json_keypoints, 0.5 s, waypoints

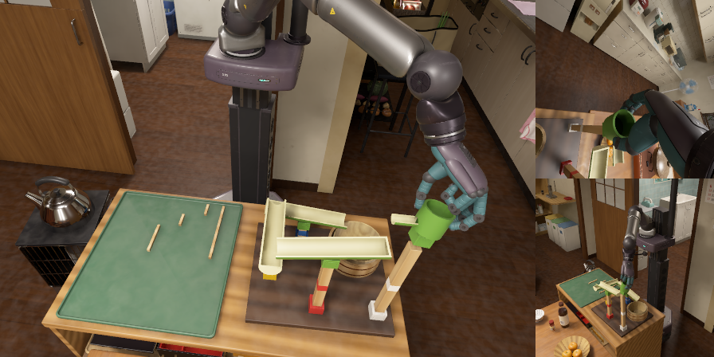R 620 490 391, 20 -17 -97, 42 90 -7, 48, tips 14 14 124, 24 76 125, 6 78 125, -10 43 56, -22 42 51. Base. Camera 1071 245 853, -71 -10 -70, -18 98 4
{"arm": {"points": [596.5, 510.2, 506.7, 606.1, 459.3, 393.2, 634.8, 520.6, 388.5], "thumb": [13.7, 14.2, 124.3], "index": [23.7, 76.5, 125.4], "middle": [5.6, 77.6, 125.5], "ring": [-10.2, 42.9, 55.5], "little": [-22.0, 42.1, 50.7]}, "base": [0.0, 0.0, 0.000]}

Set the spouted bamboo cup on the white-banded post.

{"arm": {"points": [600.9, 507.0, 496.6, 613.6, 462.7, 382.7, 636.6, 510.8, 379.0], "thumb": [15.9, 46.2, 116.3], "index": [21.8, 59.7, 122.2], "middle": [6.2, 60.8, 120.1], "ring": [-10.6, 42.3, 56.0], "little": [-21.6, 42.1, 50.8]}, "base": [0.0, 0.4, 0.000]}
